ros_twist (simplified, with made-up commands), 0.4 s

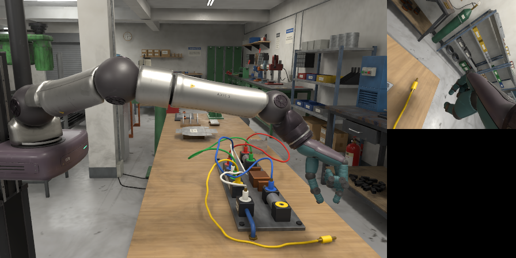R 818 -175 151, 4 -31 -95, 100 -4 6, 10, tips 15 29 124, 15 64 126, 6 44 74, -10 40 66, -22 39 59. Base. Camera 540 -811 450, -4 97 -22, 100 4 1

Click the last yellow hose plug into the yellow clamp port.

twist: {linear: {x: 0.008, y: 0.029, z: -0.038}, angular: {x: 0.43, y: -0.07, z: -0.59}}
gripper: {position: 0.010}
thumb: {thumb_x: 0.000, thumb_y: 0.000, thumb_z: 0.000}
index: {index_x: 0.000, index_y: 0.000, index_z: 0.000}
middle: {middle_x: 0.000, middle_y: 0.000, middle_z: 0.000}
ring: {ring_x: 0.000, ring_y: 0.000, ring_z: 0.000}
little: {little_x: 0.000, little_y: 0.000, little_z: 0.000}
cmd_vel: {linear: {x: 0.000, y: 0.000}, angular: {z: 0.000}}
